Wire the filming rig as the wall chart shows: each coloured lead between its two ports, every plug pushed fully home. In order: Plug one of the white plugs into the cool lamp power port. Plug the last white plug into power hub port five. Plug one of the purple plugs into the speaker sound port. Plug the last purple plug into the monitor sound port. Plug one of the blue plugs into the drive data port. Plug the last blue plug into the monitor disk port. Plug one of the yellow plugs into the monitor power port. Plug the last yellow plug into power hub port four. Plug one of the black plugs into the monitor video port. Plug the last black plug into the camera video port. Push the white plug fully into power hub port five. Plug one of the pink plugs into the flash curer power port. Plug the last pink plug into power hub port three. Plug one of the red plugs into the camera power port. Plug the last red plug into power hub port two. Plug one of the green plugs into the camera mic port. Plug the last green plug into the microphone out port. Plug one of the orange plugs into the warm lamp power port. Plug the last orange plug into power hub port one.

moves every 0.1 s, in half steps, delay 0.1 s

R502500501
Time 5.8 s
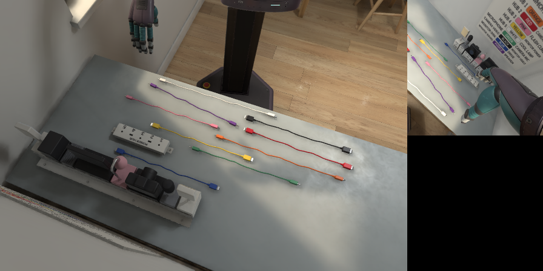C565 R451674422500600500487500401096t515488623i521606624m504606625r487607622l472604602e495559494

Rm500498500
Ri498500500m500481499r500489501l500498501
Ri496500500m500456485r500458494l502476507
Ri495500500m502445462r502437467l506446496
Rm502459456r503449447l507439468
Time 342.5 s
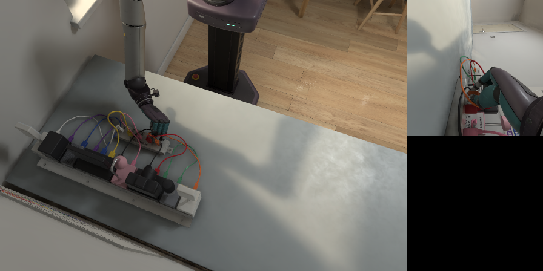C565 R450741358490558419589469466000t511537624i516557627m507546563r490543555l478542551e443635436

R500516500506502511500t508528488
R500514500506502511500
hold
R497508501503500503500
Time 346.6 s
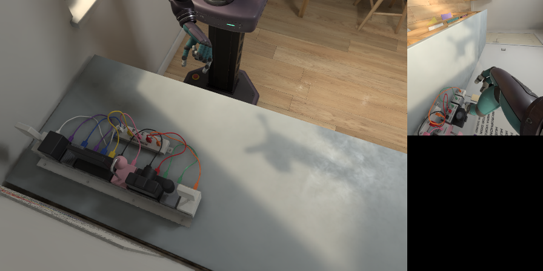C565 R486692406472564429593500463040t515509625i515584625m506544574r490540566l479539559e493575477

hold
R499500502
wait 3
R497500501
hold
hold
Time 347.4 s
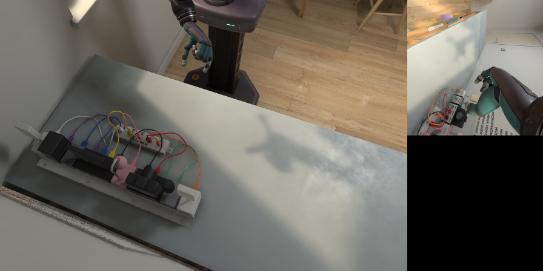C565 R486692406472564428593500464040t515509625i515584625m506544574r490540566l479539559e494575478

hold
hold
hold
hold
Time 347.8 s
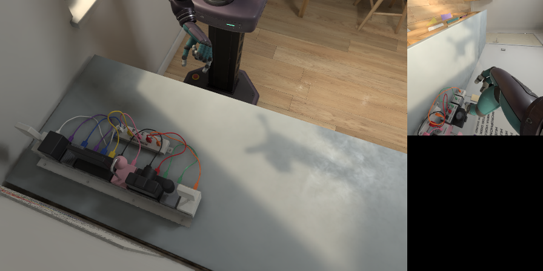C565 R486692406472564428593500464040t515509625i515584625m506544574r490540566l479539559e494575478

hold
hold
hold
hold
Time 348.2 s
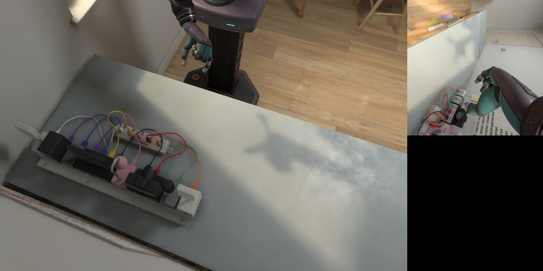C565 R486692406472564428593500464040t515509625i515584625m506544574r490540566l479539559e494575478

done
